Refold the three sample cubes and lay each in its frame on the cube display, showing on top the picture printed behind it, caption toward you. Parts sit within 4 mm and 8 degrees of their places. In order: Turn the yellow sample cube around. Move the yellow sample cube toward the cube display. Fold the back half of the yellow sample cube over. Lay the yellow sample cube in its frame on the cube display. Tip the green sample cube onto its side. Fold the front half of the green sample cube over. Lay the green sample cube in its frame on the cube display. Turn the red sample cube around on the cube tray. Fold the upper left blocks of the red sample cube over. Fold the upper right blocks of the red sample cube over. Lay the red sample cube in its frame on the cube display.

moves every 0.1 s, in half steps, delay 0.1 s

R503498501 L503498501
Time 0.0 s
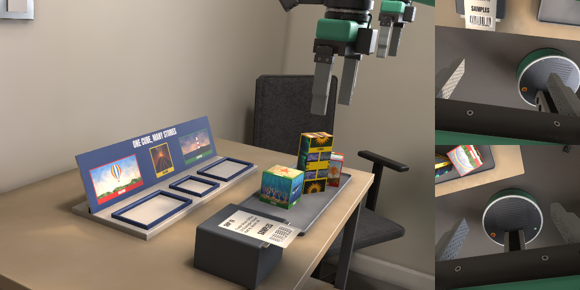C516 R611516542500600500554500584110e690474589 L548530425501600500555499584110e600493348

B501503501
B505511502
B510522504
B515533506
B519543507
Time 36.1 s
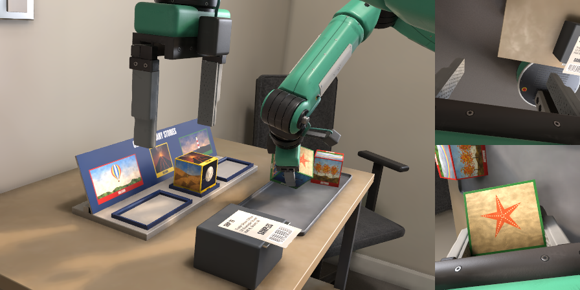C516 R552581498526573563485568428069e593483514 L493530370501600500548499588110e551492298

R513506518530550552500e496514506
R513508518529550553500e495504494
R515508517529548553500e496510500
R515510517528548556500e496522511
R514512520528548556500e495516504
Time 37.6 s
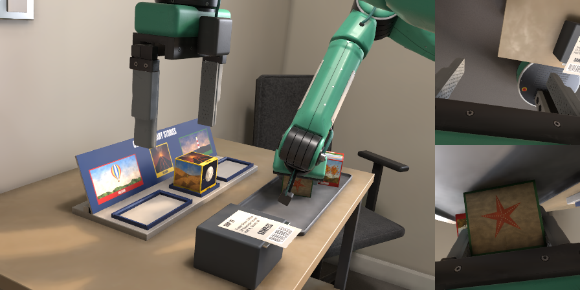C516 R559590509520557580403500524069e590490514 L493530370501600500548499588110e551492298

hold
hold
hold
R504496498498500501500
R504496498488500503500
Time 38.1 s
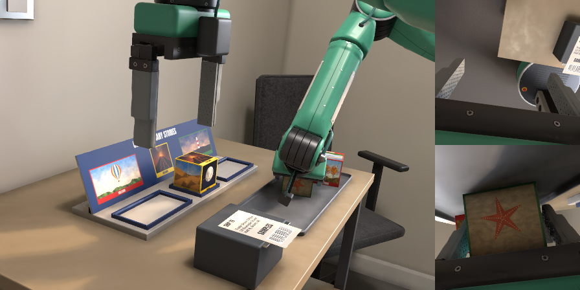C516 R559591510520557579403500524088e590490514 L493530370501600500548499588110e551492298

R502496499478500506500e524502553
R503494501464500508500e544508590
R503492501450500512500
R502490499445500514500
R501490497443500515500
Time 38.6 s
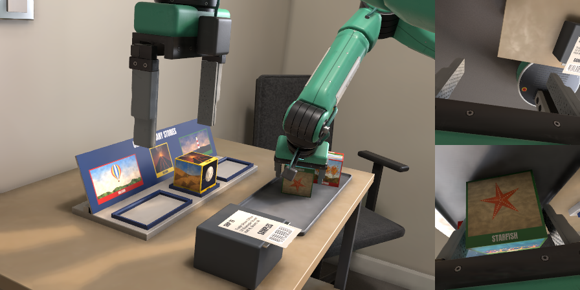C516 R559589509515580558403500524088e599489531 L493530370501600500548499588110e551492298

R501490497440500514500
R501492497440500514500
R501492497443500515500
R503492497443500515500
R504492498442500513500
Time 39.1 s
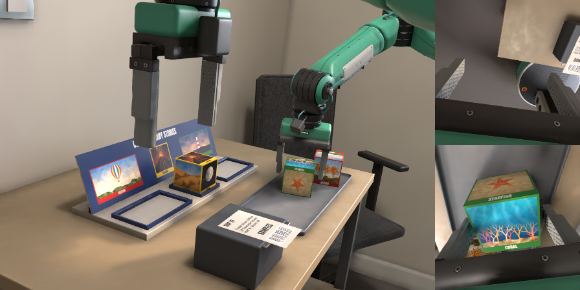C516 R559587508502600507403500524088e623494556 L493530370501600500548499588110e551492298

R502492499440500514500
R501492497441500516500
R501492497443500515500
R501492497443500515500
R502492499447500513500
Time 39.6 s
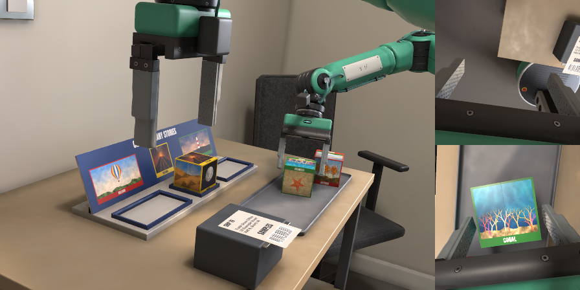C516 R559585507489588455403500524088e645512571 L493530370501600500548499588110e551493298

R504492498457500511500
R502494499470500507500
R501496497484500503500
R502498499
hold
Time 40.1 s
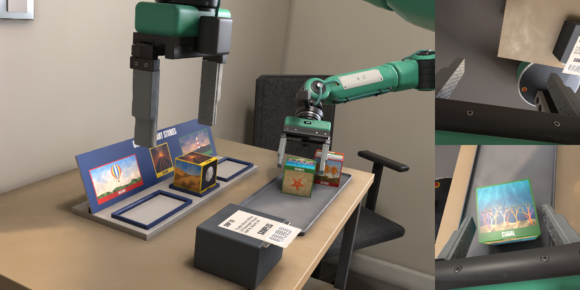C516 R559584507483570431403500524088e655525575 L493530370501600500548499588110e551493298

hold
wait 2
R502498499501500502477
hold
R502498499500500500500
hold
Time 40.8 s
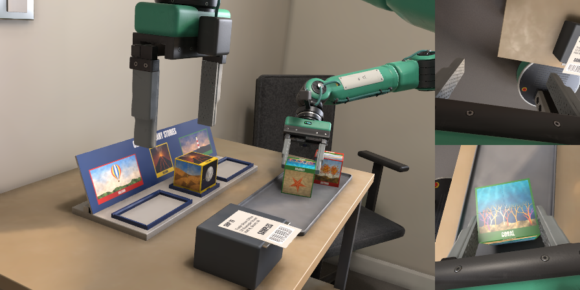C516 R559584507483571431403500524069e655525575 L493530370501600500548499588110e551493298

hold
R503498501500500500496
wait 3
R501496497510500498509
R502492495520500495500e478464495 Le497500503
R500490491532500492500e465444490
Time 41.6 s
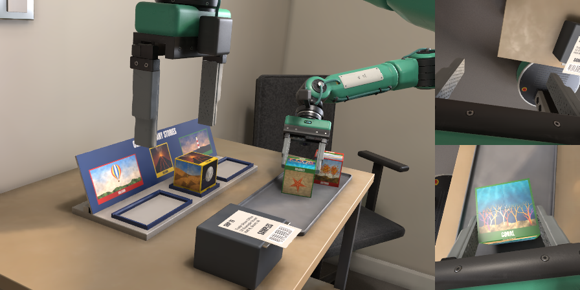C516 R559583507484574435403500524069e654524574 L493530370501600500548499588110e551493298

R499486489542500490500
R499484487548500489500
R499484487550500488500
R499486487550500488500
R499486487548500489500
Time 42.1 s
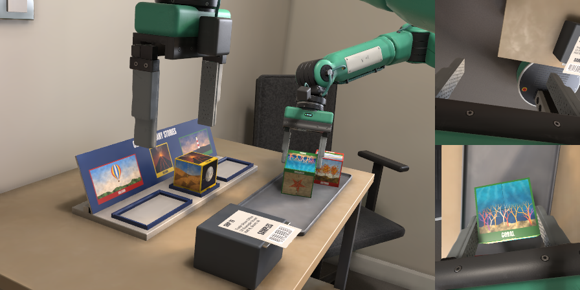C516 R558580504492595470403500524070e641506569 L493530370501600500548499588110e551493298

R499488487547500487500
R498490486549500486500
R499492483550500488500e417442419
R499494483548500489500e418450412
R499496483548500489500
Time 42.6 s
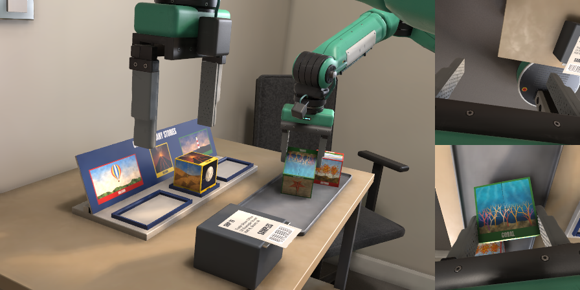C516 R557577500504599516403500524069e620488552 L493530370501600500548499588110e551493298

R498498481547500487500
R498500481547500487500
R499502483548500489500
R499506483548500489500
R499508483547500487500
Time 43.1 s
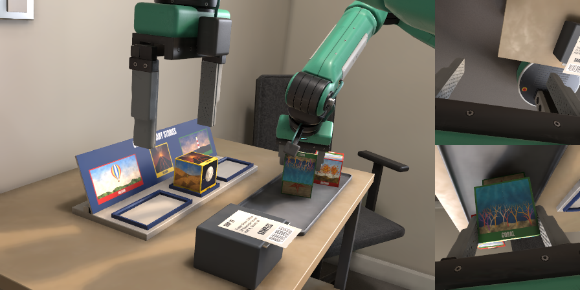C516 R556577495514580558403500525069e600481526 L493530370501600500548499588110e551493298

R500510485543500489500
R500514485540500491500
R500520485526498495500
R499526483512498497500
R498530486
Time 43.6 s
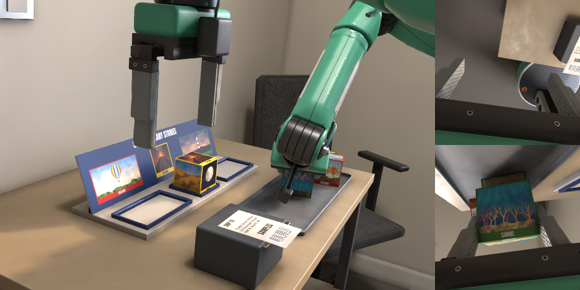C516 R554580490520553582403500524070e587487501 L493530370501600500548499588110e551492298

R499534489500500500500
R500536491
R501534493
R503530497
R502526499
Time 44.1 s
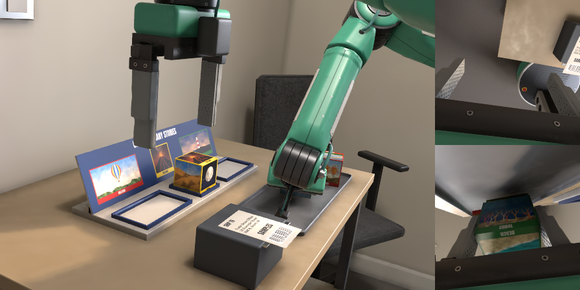C516 R554589487520552583403500524069e583495496 L493530370501600500548499588110e551492298

R503522501
R503514501
hold
R503500501498500501500
R503500501
hold
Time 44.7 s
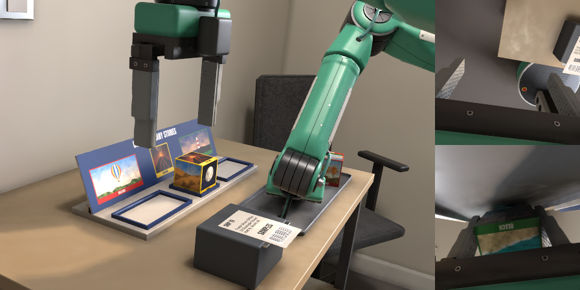C516 R554592487520552583403500524069e582498496 L493530370501600500548499588110e551493298

R503500501498500501518
hold
hold
hold
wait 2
R503496505490500502500
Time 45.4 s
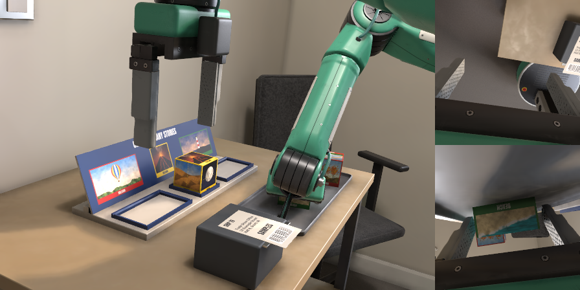C516 R554593487520553582403500524087e582498496 L493530370501600500548499588110e551493298

R506496513480500505500
R510494526467500509500
R511494533453500513500
R510494537447500513500
R512496536444500512500
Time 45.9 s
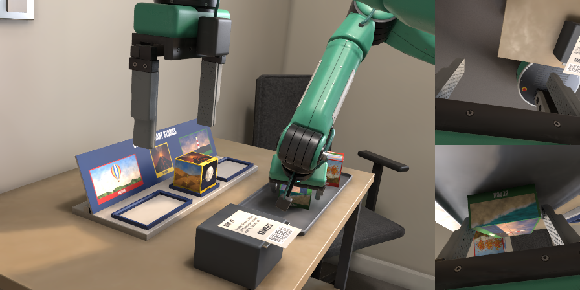C516 R555592491516572567403500524087e589492513 L493530370501600501548499588110e551492298

R511498534444500512500
R510502535445500514500e589510622
R510504537447500513500
R511504534449500513500
R510506526460500509500
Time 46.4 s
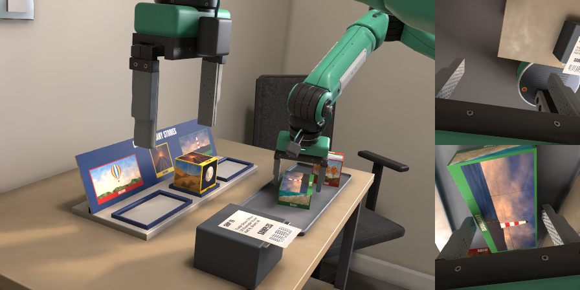C516 R557592501505597522403500523087e612492547 L493530370501600500548499588110e551493298

R506504517473500508500
R503502507486500504500
hold
hold
R503498501
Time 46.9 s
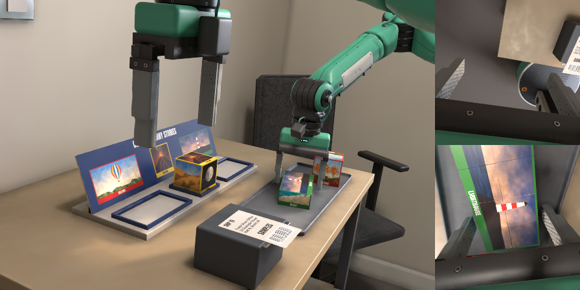C516 R558593505500600500403500523087e624498559 L493530370501600500548499588110e551493298

R503498501500500500476
hold
R503498501
hold
R503496501
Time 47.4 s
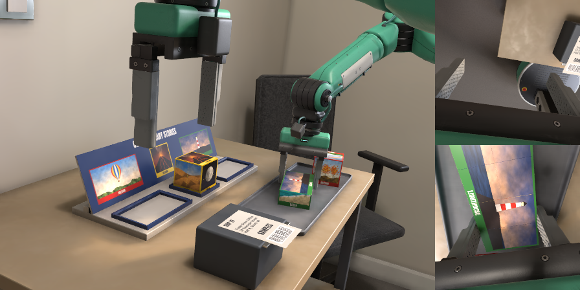C516 R558593505500600500403500523069e624498559 L493530370501600500548499588110e551493298

R500488504500502500500
R491476509
R472460521498506501500
R454452534496512502500
R438458548495516503500
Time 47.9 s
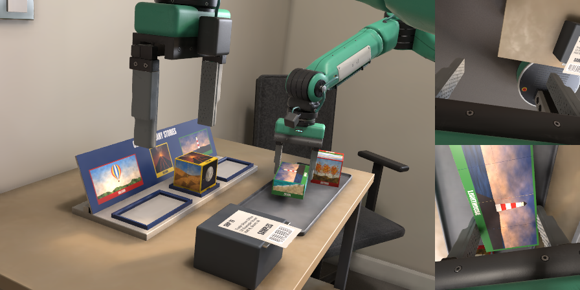C516 R554587509500600499404500527069e625497559 L493530370501600500548499588110e551493298

R428470555495518503500
R421482558495520503500e474512486
R419488559495520504500
R424498555495516504500
R434506548497514503500
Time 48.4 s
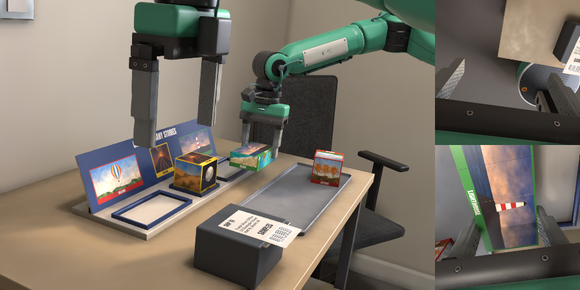C516 R533581523498600494410500543069e620499556 L493530370501600500548499588110e551493298

R454510534499510503500
R476510520
R491504509
hold
hold
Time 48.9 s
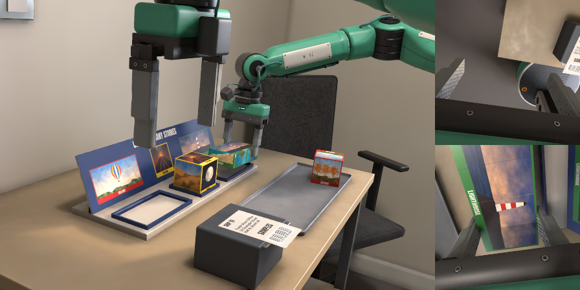C516 R523583530496600493412500548069e615504553 L493530370501600500548499588110e551493298

hold
R499502503
R494506505
R488510508
R484514508
R487516506
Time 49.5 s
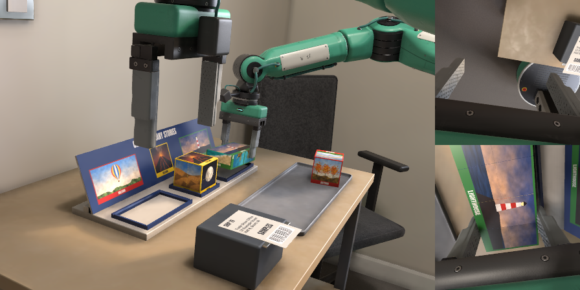C516 R522585531496600493412500548069e613505552 L493530370501600500548499588110e551493298

R494516505
R498512505
R503508505
R504504505
R507502506502500499500
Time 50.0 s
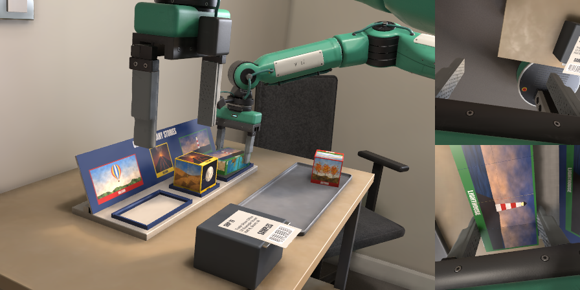C516 R519589532496600493412500548069e611508551 L493530370501600500548499588110e551493298

R506500504505500497500
R503502501509500496500
R503502501508500494500
R503500501505500497500
R503500503502500499500
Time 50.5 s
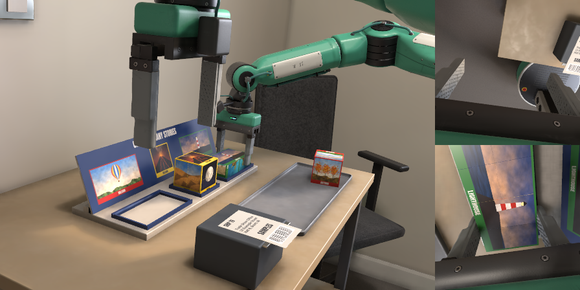C516 R520590533499600499412500548069e609508549 L493530370501600500548499588110e551493298

hold
hold
R503500503502502499517
hold
R503498501500500500500
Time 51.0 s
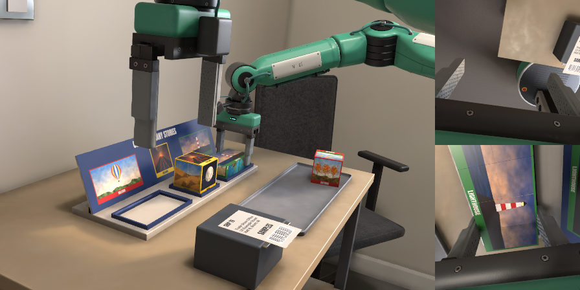C516 R520591533500600500412500548077e608508548 L493530370501600500548499588110e551493298

hold
hold
hold
R502486499
R506468499500498500503
R517440499500488500500
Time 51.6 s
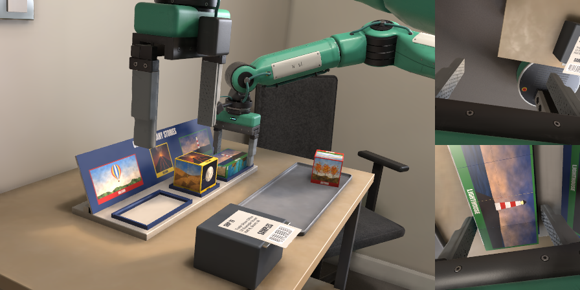C516 R520590533500600500412500548086e609507548 L493530370501600500548499588110e551493298

R532420498500474500500
R560416497500452500500
R584426492500428500500
R600444492500414500500e581464547
R608462490499406498500
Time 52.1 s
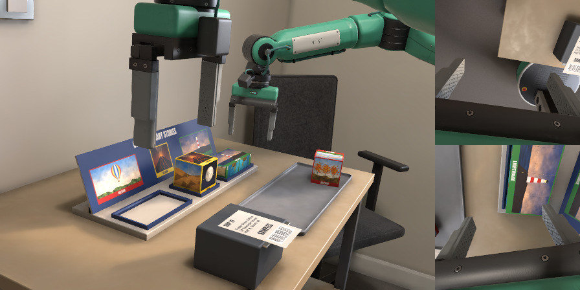C516 R532571532500600501401500514089e621496556 L493530370501600500548499588110e551493298

R611476489499402498500
R611486489499402498500
R614496489499404498500
R616508489499406498500e587514535
R605526489499420498500e575522529
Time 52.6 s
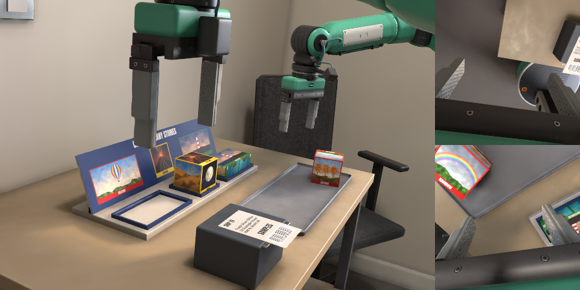C516 R561565529499600500428500431089e645494568 L493530370501600500548499588110e551493298

R588540490499436498500e561524523
R557542496499462498500e535524515
R530532497499482498500
R513518499
hold
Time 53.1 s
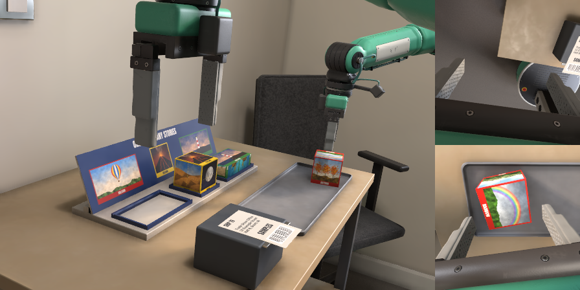C516 R580573527500600500470500405089e659500573 L493530370501600500548499588110e551492298

hold
hold
R503508501
R503520501
R503540501500498500500
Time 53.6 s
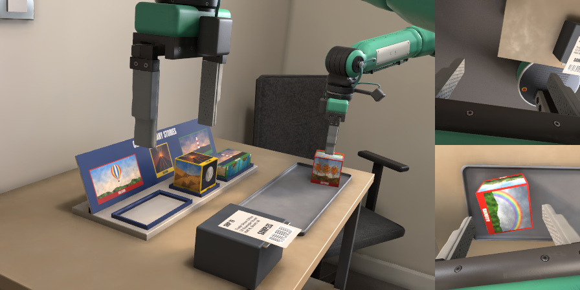C516 R580576527500600500470500405089e659500573 L493530370501600500548499588110e551493298

R503558501
R503566501
R503562501e485522500
R503546501
R502526499
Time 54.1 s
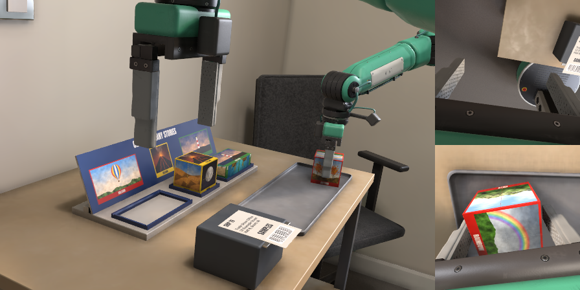C516 R580591527500600500471500404089e656507574 L493530370501600500548499588110e551493298

hold
hold
hold
hold
R503500501500500500475
hold
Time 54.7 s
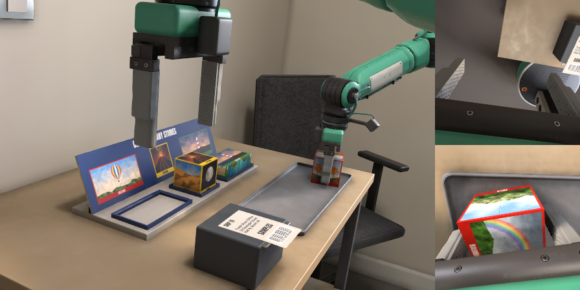C516 R581594527500600500471500404089e656508574 L493530370501600500548499588110e551493298

hold
R502498499
R501498497
R497492493501494502494
R490486487501484502500
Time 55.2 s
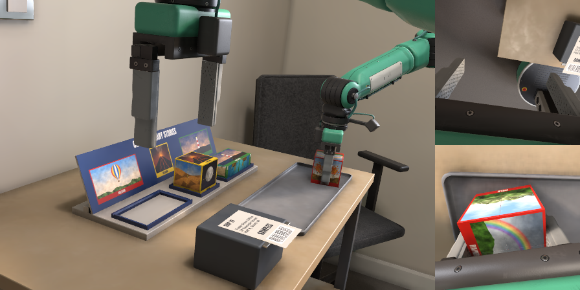C516 R580594527500600500471500404069e656508574 L493530370501600500548499588110e551493298

R479482472500466500500
R470482459500448500500
R466486454500436500500e442490480
R463492453500430500500e439492477
R466496454500428500500e441498477
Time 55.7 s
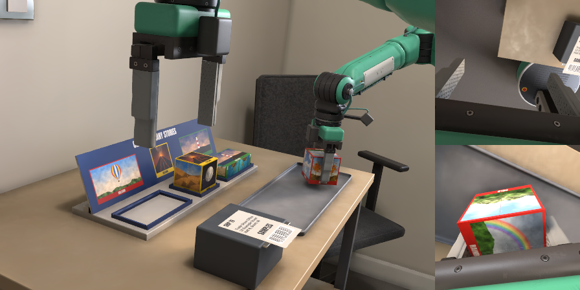C516 R573590518500600500515500401069e646506571 L493530370501600500548499588110e551493298

R469498457500428500500e449504480
R469498457498426501500e450504477
R467500458498426501500e449506475
R467502456501428502500e448506473
R466504454501430502500e446508470
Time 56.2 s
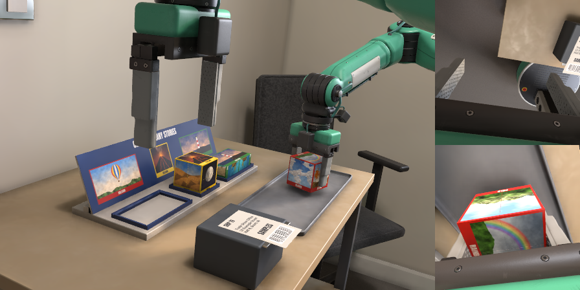C516 R563590505500600500575500434069e632506565 L493530370501600500548499588110e551493298

R467508456500438500500e449512471
R471512461500448500500e454516473
R481514473498466501500e469514481
R492510488498484501500
R498504496
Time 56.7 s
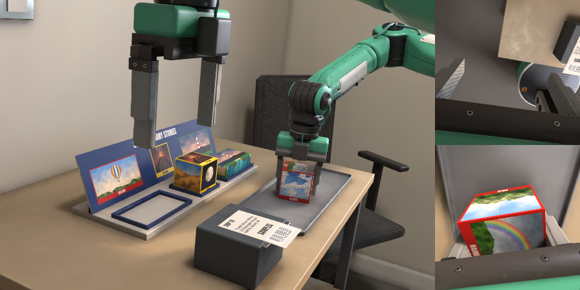C516 R555594495500600500597500474069e619509558 L493530370501600500548499588110e551493298

hold
hold
hold
R503500501500500500519
hold
hold
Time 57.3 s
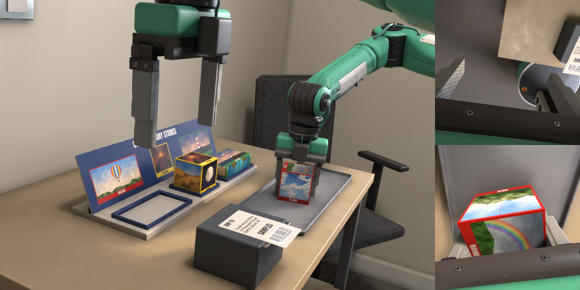C516 R555594495500600500597500475080e619509557 L493530370501600500548499588110e551493298

hold
R503494503504500500500
R503484507514500498500
R506472513528500494500
R507460519542500490500
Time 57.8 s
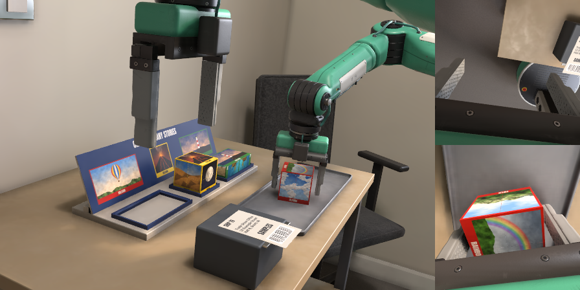C516 R555592496502600508597500475088e617507556 L493530370501600500548499588110e551493298

R507458521543500489500
R508464516533500491500
R507478510522500494500
R504490505
hold
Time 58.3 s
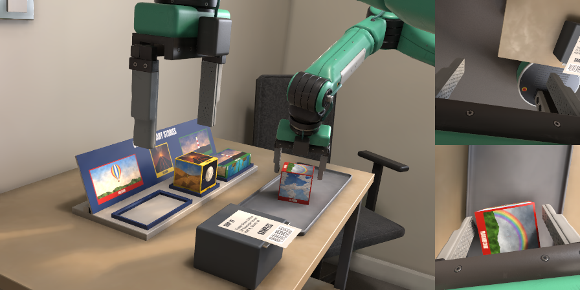C516 R556584500509593536597500475088e609497546 L493530370501600500548499588110e551493298

hold
hold
R503500501500500500477
hold
R503498501
hold
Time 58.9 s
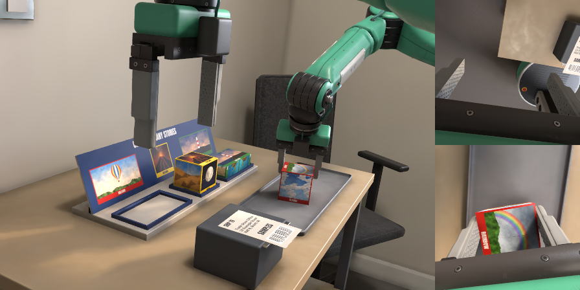C516 R556584500509593536597500475069e608496545 L493530370501600500548499588110e551493298

hold
R503498501500500500496
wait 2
R503498501493500503509
R503498503483500506500
R505496506470500507500
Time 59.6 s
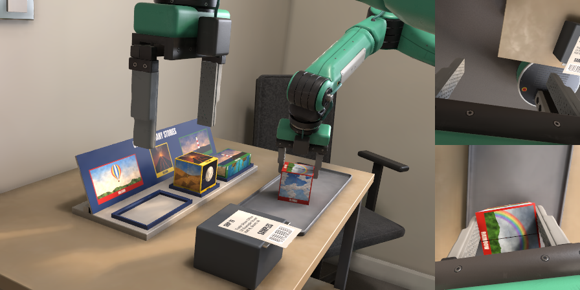C516 R556584500508594533597500476069e609497546 L493530370501600501548499588110e551493298

R505496506460500509500e559522557
R503496507457500511500
R503496507455500512500
R504498509453500513500
R504498509455500512500
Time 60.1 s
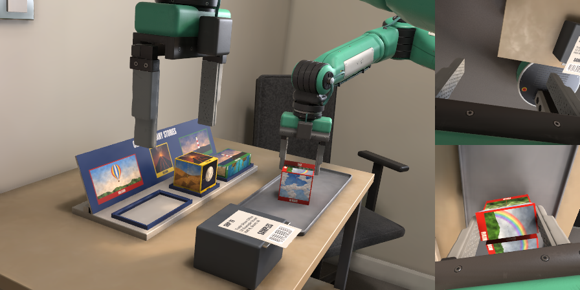C516 R557583502499600495597500476069e626503561 L493530370501600500548499588110e551493298

R504500509455500512500
R504500509455500512500
R504500509455500512500
R504502509455500512500
R504502509454500510500
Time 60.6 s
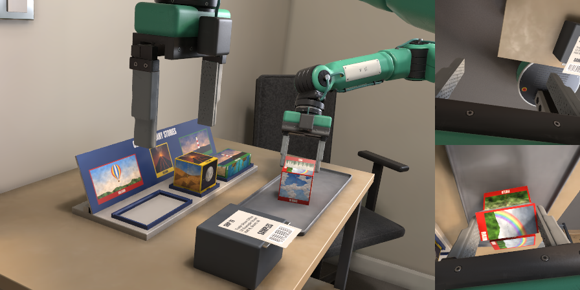C516 R557583504488588454597500476069e644518572 L493530370501600500548499588110e551493298

R503504507454500510500
R503504507455500512500e538552507
R505506506457502511500e532550503
R503510507467502509500e522548499
R504516509477500506500
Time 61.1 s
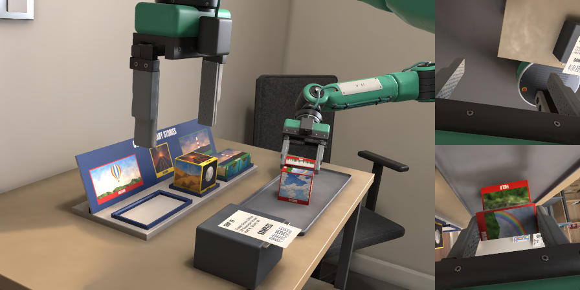C516 R558583506480560422597500475069e657533574 L493530370501600500548499588110e551493298

R504526509488500503509
R503534507
R503532503
R502528499
R502518499
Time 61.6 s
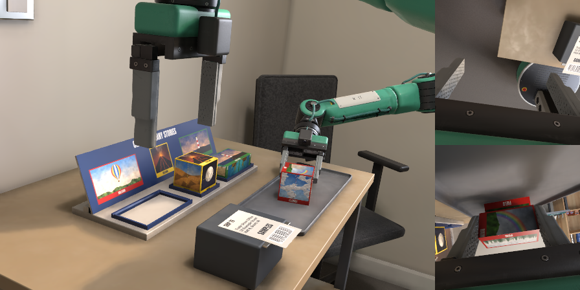C516 R558590509478553418597500475070e660541574 L493530370501600500548499588110e551493298

R504510498
R504506498
hold
hold
R502498499
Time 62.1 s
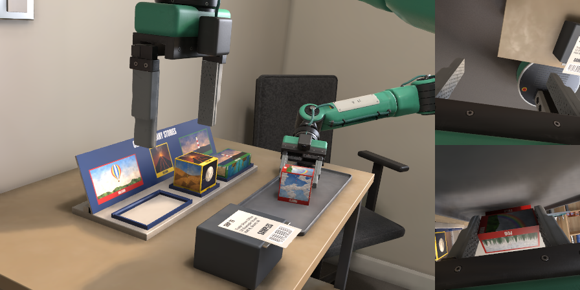C516 R558593508478553418597500475069e659542573 L493530370501600500548499588110e551493298

R502498499500498500518
hold
hold
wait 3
R499492489506500499500
R495486476512500497500
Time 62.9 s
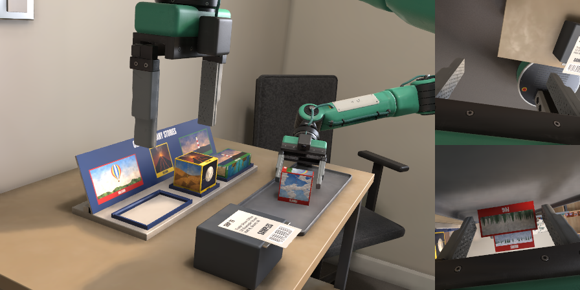C516 R558593508479553418597500476087e659542573 L493530370501600500548499588110e551493298

R492478458518500496500
R487472447523502494500
R487466442528502494500
R488468444528502494500e440440488
R491476456522500494500e445448486
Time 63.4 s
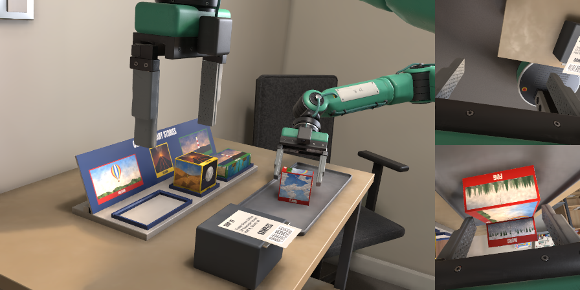C516 R555587497481568429597500475087e650533573 L493530370501600500548499588110e551493298

R495482469514500496500
R500490485508500498500
hold
hold
hold
